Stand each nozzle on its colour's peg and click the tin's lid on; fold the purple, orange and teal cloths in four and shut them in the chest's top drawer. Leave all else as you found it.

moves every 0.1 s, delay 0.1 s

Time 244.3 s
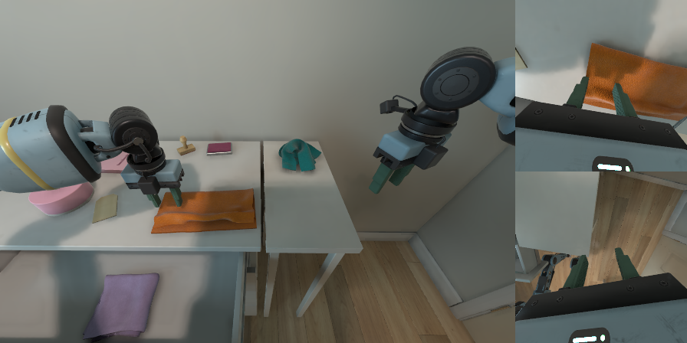C542 R572577324500600500593500538050e626523269 L442601329499600500600501506045e384545280 E500542

R514500500500504500500 L500507501
R507500500
R502500500 L500501500
hold
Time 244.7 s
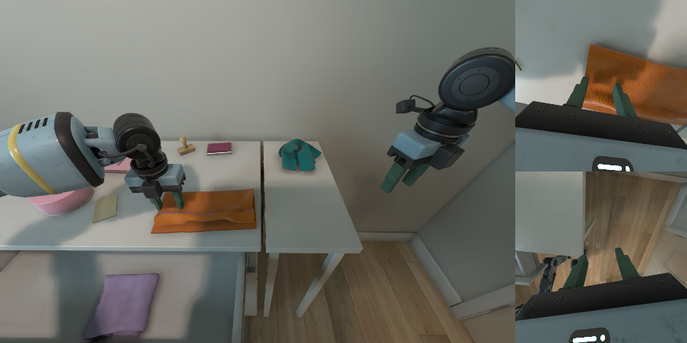C542 R576577324500600500594500534050e628524267 L442603329499600500600501506045e385546280 E500542

hold
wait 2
L500502500
L500504500
L500504500
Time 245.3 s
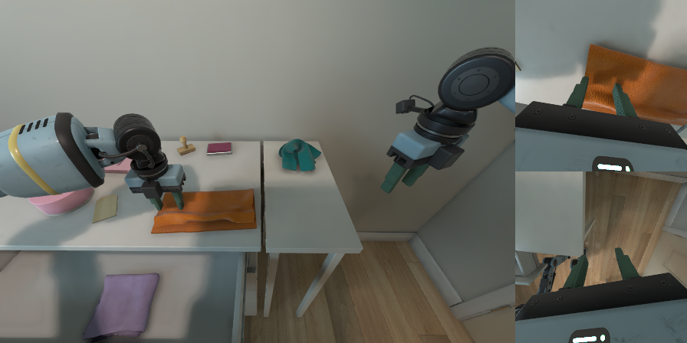C542 R576577324500600500594500535050e628524267 L442604329499600500600501506045e384546280 E500542

L500504500
L499504500
L499504500
hold
L500504500500499500492
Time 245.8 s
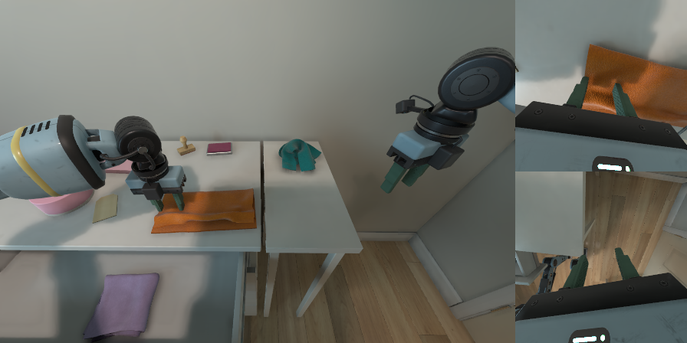C542 R576577324500600500594500535050e628524267 L442605330500600500600500506045e384547280 E500542

L501504500
L502503500500500500490
L503504500
L503504500500500501493
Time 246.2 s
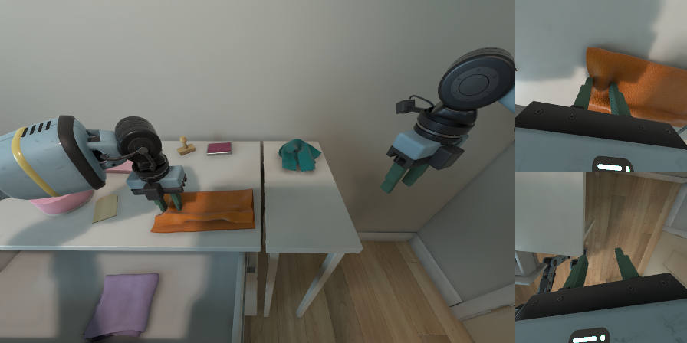C542 R576577324500600500594500535050e628524267 L443605330500600500600500507029e385547280 E500542

L504503500
L504503500499500500492
L504504500
L504504500500500500493
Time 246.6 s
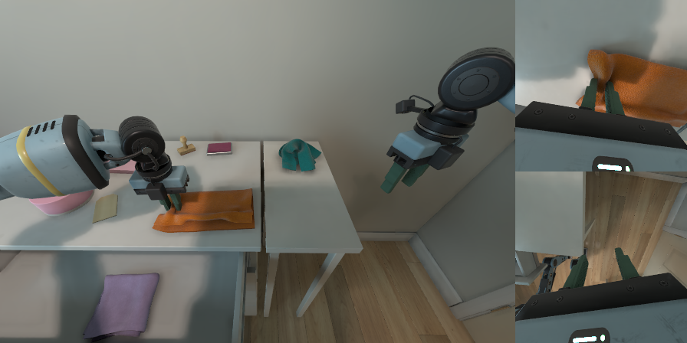C542 R576577324500600500594500535050e628524267 L444605330500600500600500507015e386547281 E500542

L504503500
L504503500500501500494
L505504500500501500494
L504504500500500500495
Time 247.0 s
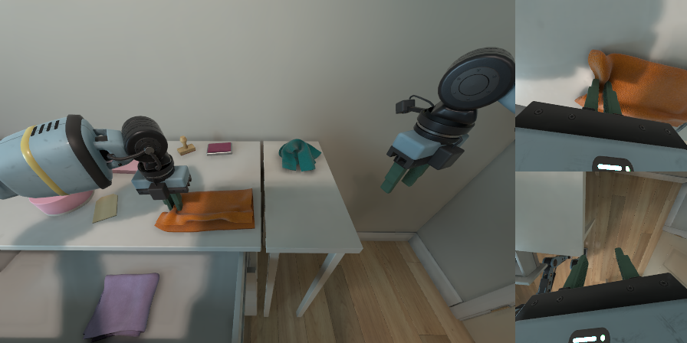C542 R576577324500600500594500535050e628524267 L446605330499600500600501506010e387547282 E500542

L503503500499500500495
L501503500499500500495
hold
hold
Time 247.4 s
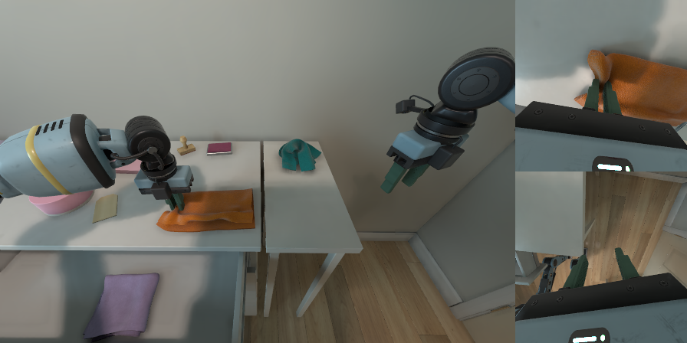C542 R576577324500600500594500535050e628524267 L447605330499600500600501507010e387547282 E500542

hold
L502499500500500501500
L504494500500500502500
L506488500500500503500
L508484500500500504500
L509482500500500505500
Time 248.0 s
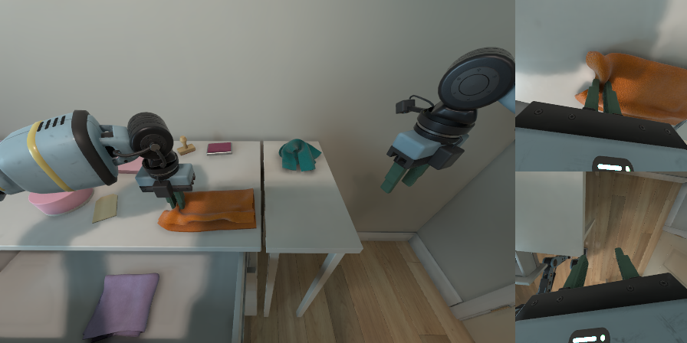C542 R576577324500600500594500535050e628524267 L448601330496600500600504507010e390544284 E500542

L511483501500500505500
L512484501500500506500
L513485501500500506500
L514486500499501506500
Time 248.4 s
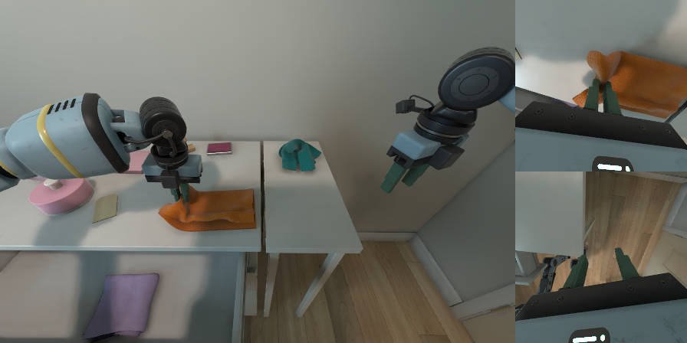C542 R576577324500600500594500535050e628524267 L453594330488599500599512507010e397540288 E500542

L514486500499500506500
L514489501500500507500
L516491501500500508500e525484509
L518494501500500508500e528480509
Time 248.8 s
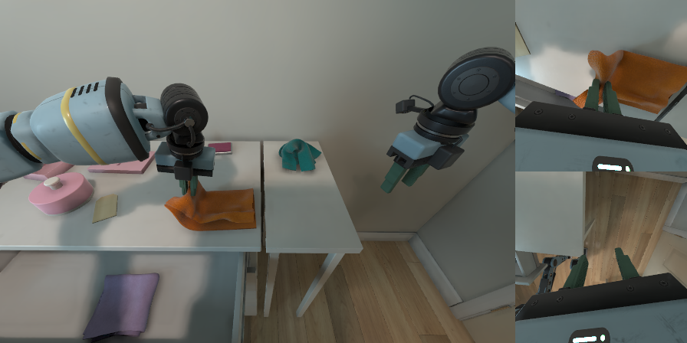C542 R576577324500600500594500535050e628524267 L459589330478598499597522506009e407535293 E500542

L518496501500500508500e530480507
L518499500499500508500e531482506
L519498501499500508500e534482505
L519500501500500508500e534486504
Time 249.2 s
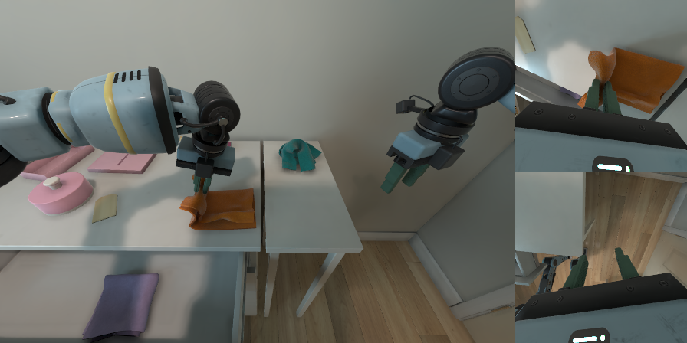C542 R576577324500600500594500535050e628524267 L467587331466594498594534506009e421527295 E500542

L518503501500500508500e533494504
L517506500500501508500e533496503
L517507500500501507500e533494501
L516509500500500507500e533499501
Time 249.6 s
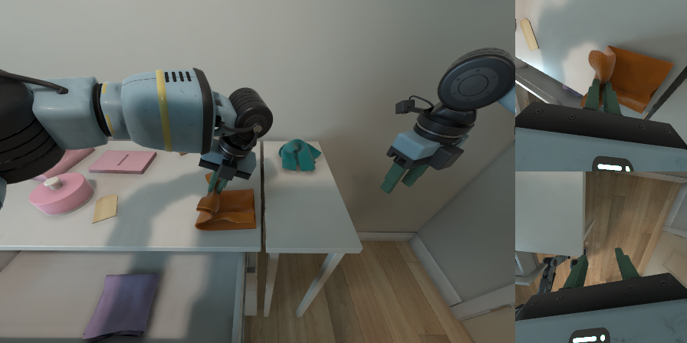C542 R576577324500600500594500535050e628524267 L474589331455589498589545506009e435524297 E500542

L516509501499500507500
L515511501499500506500
L514512500500500505500
L513512500500500504500
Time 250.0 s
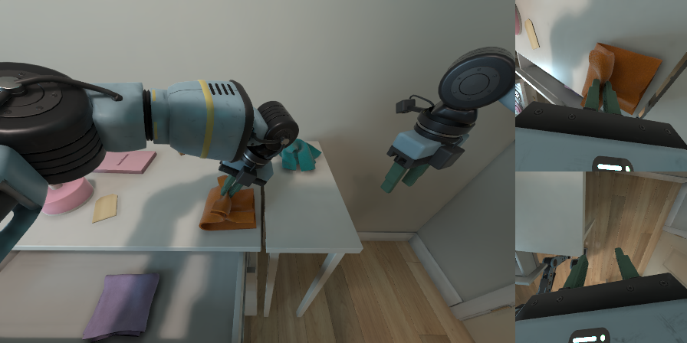C542 R576576324500600500594500535050e628524267 L481593332447585496584553505009e447528297 E500542

L511511501500500503500
L508508501500500502500
L505505500500500502500
L503503499
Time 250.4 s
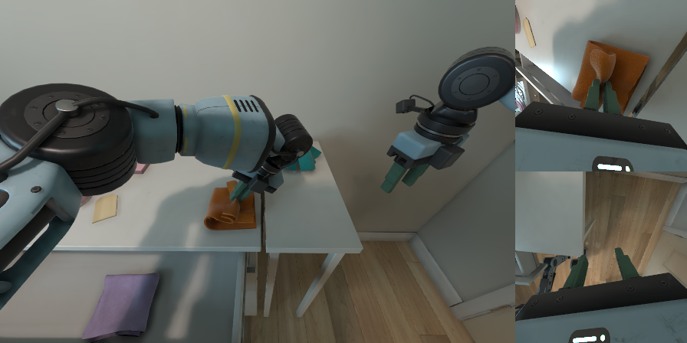C542 R576576324500600500594500535050e628524267 L485597332443582496582557505009e453531297 E500542

hold
hold
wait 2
L502500500
L503500501
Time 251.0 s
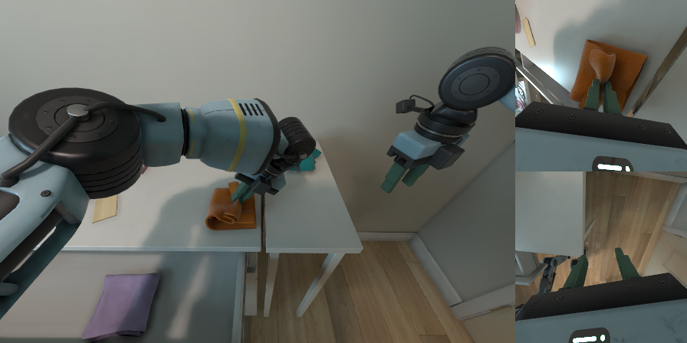C542 R576576324500600500594500535050e628524267 L486598332443582496582557505009e454532297 E500542

L504500500
L503500500500500500512
L500498500
L496497500500500500521
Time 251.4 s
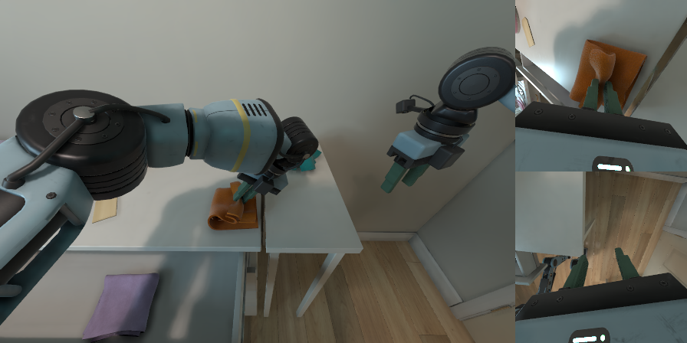C542 R576577324500600500594500535050e628524267 L487597332443582496582557505021e455532297 E500542

L494496500
L494496500500500500512
L494496500
L494496500500500499509
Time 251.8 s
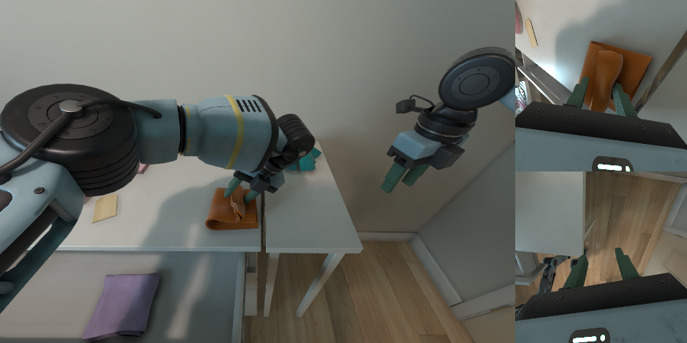C542 R576576324500600500594500535050e628524267 L484596332443582496582557505045e452530297 E500542

L497498500500500497500
L499499500501500494509
L500500500501500490500
L501500500501500486509
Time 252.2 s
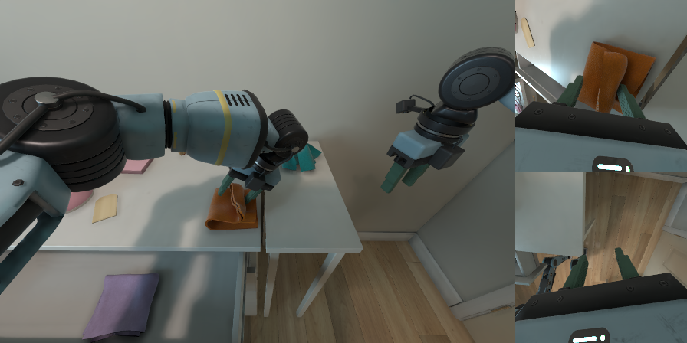C542 R576577324500600500594500535050e628524267 L484595332450587497587550506063e446529297 E500542

L501500501500500485500
L501500501500500486510
L502500500501500486500
L502499500501500486509
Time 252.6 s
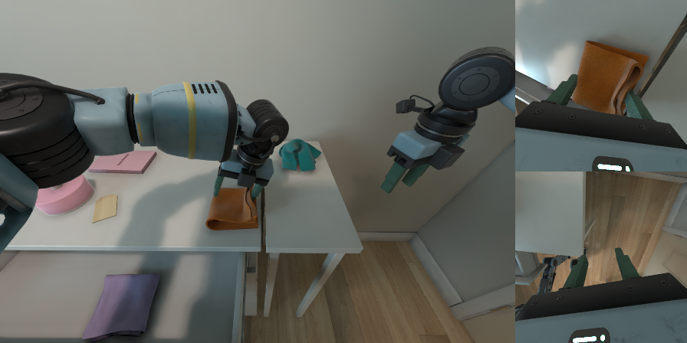C542 R576577324500600500594500535050e628524267 L484595332470595498595530506082e434528298 E500542

L501499501501500485500
L501499501501500485509
L501499500500500487500
L501500500500500489500
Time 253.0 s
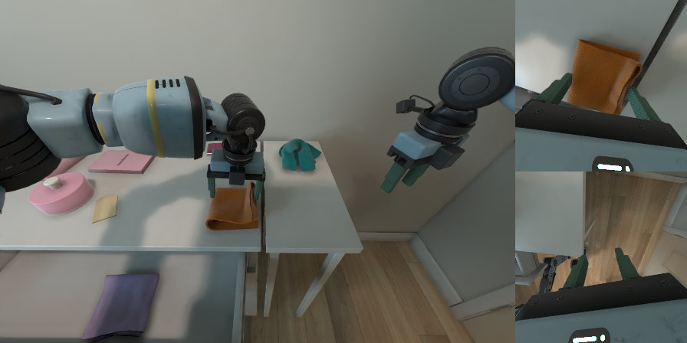C542 R576576324500600500594500535050e628524267 L485594332491600500599509506101e423530297 E500542

L501500500500500492500e486500497
L500500500500500494500
L500499500
hold
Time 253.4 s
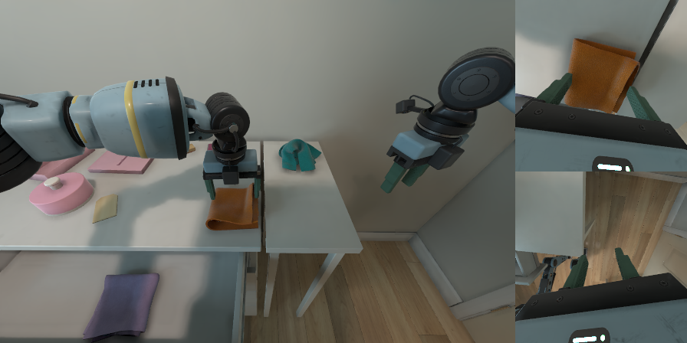C542 R576577324500600500594500535050e628524267 L485595332500600500600500506101e418530296 E500542

hold
hold
hold
hold
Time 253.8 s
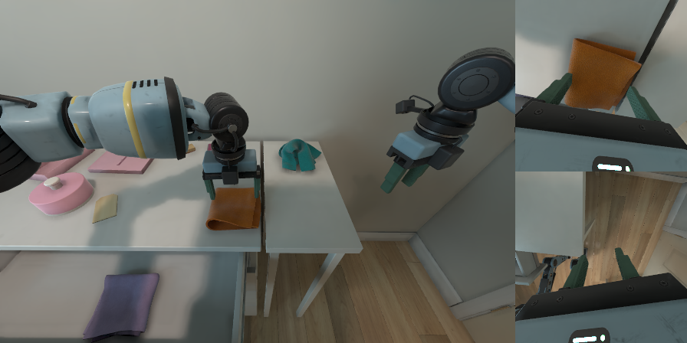C542 R576577324500600500594500535050e628524267 L485595332500600500600500506101e418530296 E500542

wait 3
L497500500500500499462
L493500499500500497500
L489500499501500496500
L486499499501500496500
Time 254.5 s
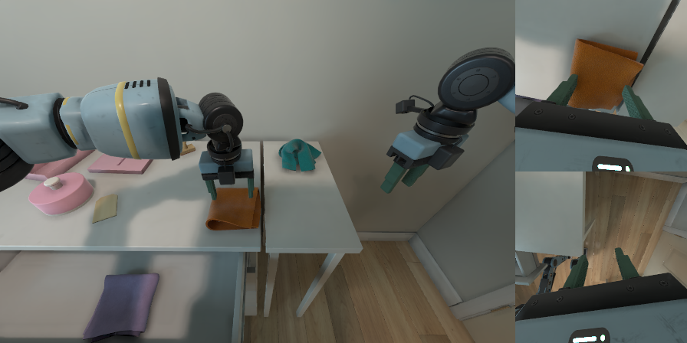C542 R576577324500600500594500535050e628524267 L483595332504600500600496506068e414531295 E500542

L486499499500500495500
L486499499500500495500
L485499499500500495500
L485500499500500495500
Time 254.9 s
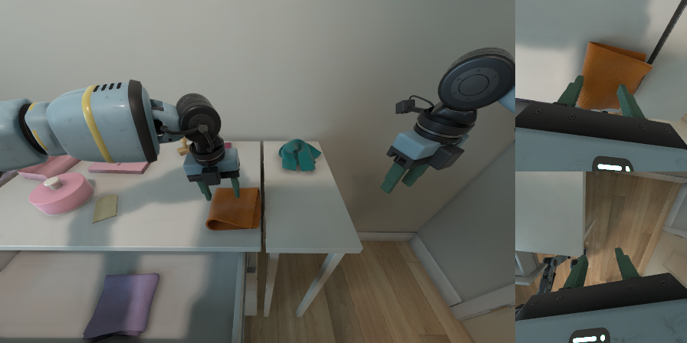C542 R576577324500600500594500535050e628524267 L476594331511599501599489506063e405532291 E500542

L488502498500500496500
L491505499500500497500
L495510500
L498514500
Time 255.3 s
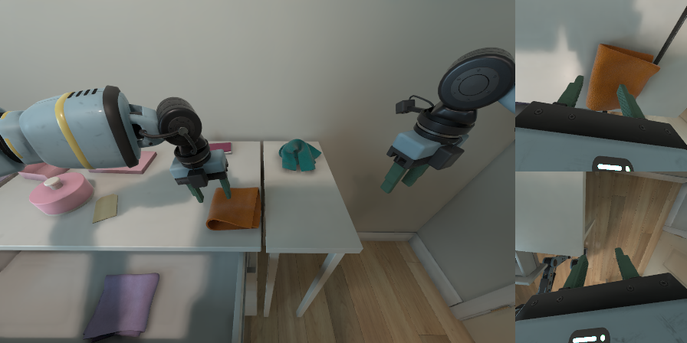C542 R576577324500600500594500535050e628524267 L472596331516599501599484506063e400535289 E500542

L500514500
L500512500
L500509500
L500506500
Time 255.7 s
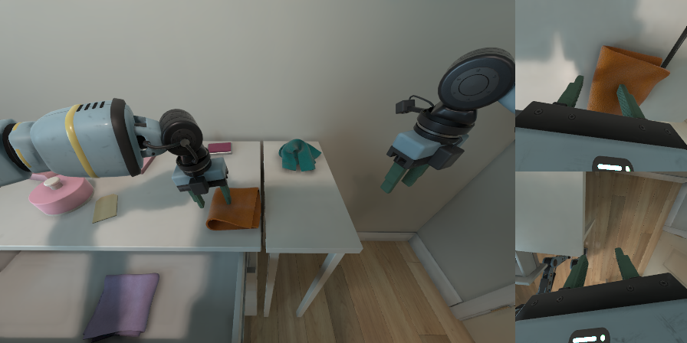C542 R576577324500600500594500535050e628524267 L472601331516599501599484506063e400537289 E500542

L500504500
hold
L500500500
hold
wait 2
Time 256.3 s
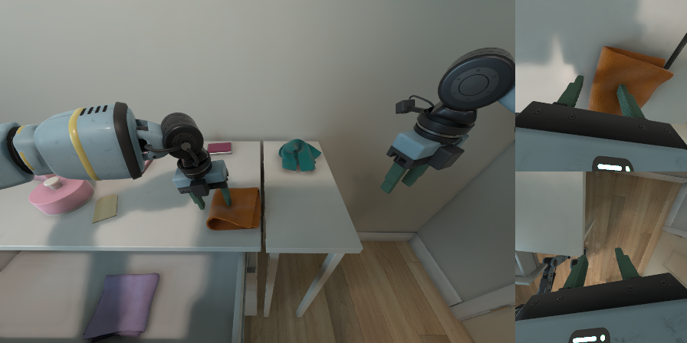C542 R576577324500600500594500535050e628524267 L472602331516599501599484506063e400538290 E500542

L500501500
L500503500
L501503500
L501503500
L501503500
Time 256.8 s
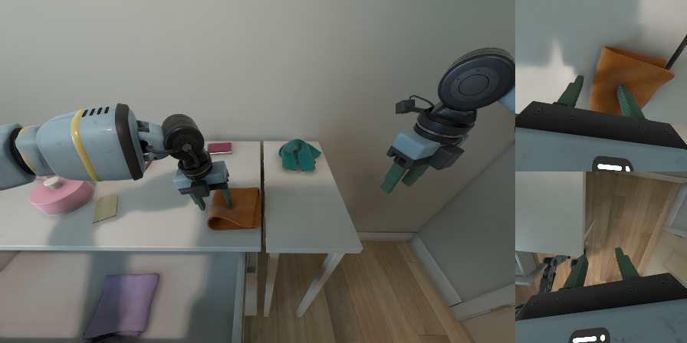C542 R576577324500600500594500535050e628524267 L473603331516599501599484506062e400538290 E500542

L500503500500500500492
L501501500
L502501500500500500490
L503500500
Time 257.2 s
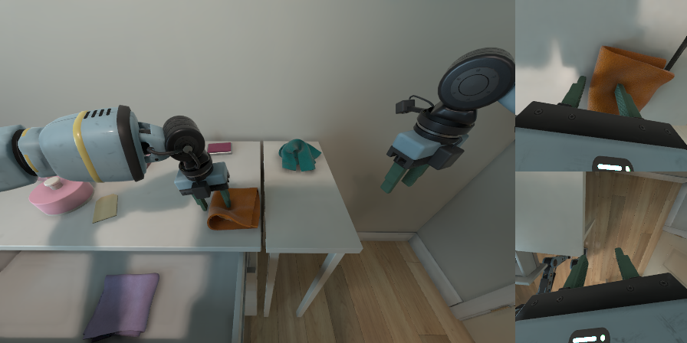C542 R576577324500600500594500535050e628524267 L473604331516599501599484506047e400539290 E500542

L503501501500500500490
L503501501500500500490
L503502500500500500493
L503501500
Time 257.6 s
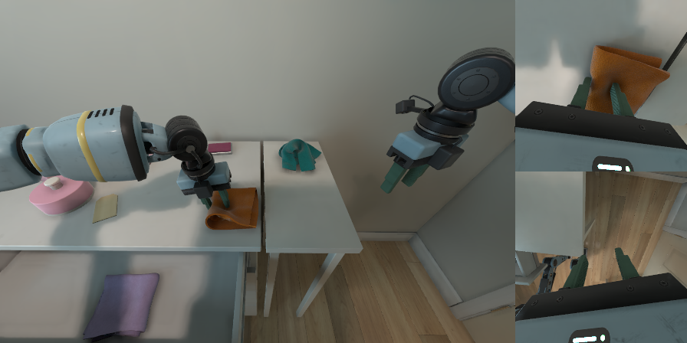C542 R576577324500600500594500535050e628524267 L474604331516599501599484506032e401539290 E500542

L503502500500500501492
L504502500
L503502500500500500492
L503501500
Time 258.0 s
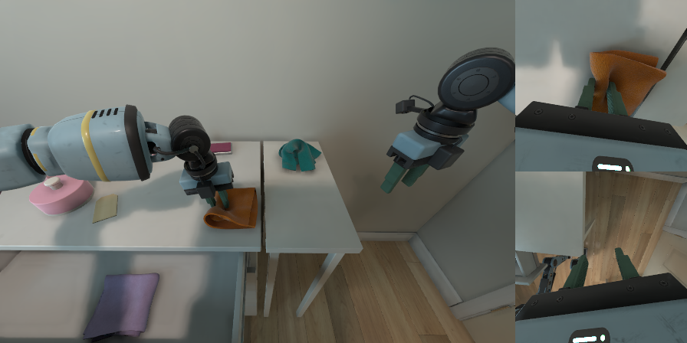C542 R576577324500600500594500535050e628524267 L476604331516599501599484506018e402539291 E500542

L503502500500500500491
L504502500
L503502500500500501493
L503502500500500500493
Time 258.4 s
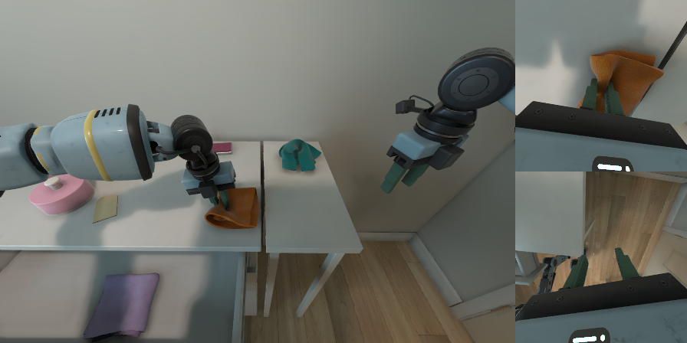C542 R576577324500600500594500535050e628524267 L477603331516599501599484506015e403539292 E500542

L503503500500500500493
L502502500
hold
L501503500
